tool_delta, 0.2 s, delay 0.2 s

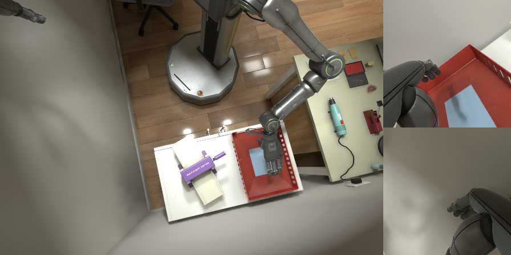R -392 524 282, 0 100 0, -73 0 -69, 114, tips 18 -13 147, 25 124 148, 5 125 149, -15 125 145, -33 123 122. L 367 1330 55, 8 98 -17, -22 19 96, 114, tips 18 38 130, 25 -148 131, 4 -149 132, -15 -149 128, -34 -139 110. Camera 1415, -1 99 16, 100 1 0

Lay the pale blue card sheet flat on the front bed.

R500500500 L504495567480502501500t500493506i500508507m500508507r500507507l500501501
